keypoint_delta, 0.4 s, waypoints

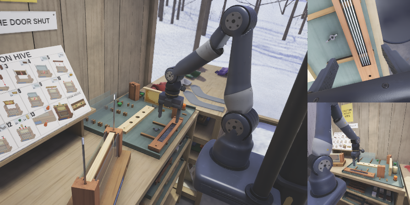R 121 512 914, 0 100 0, 90 0 -44, 80. Base. Camera 639, 4 43 90, 100 -9 0

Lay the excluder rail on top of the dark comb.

R500595501500499500500499500 B500500500
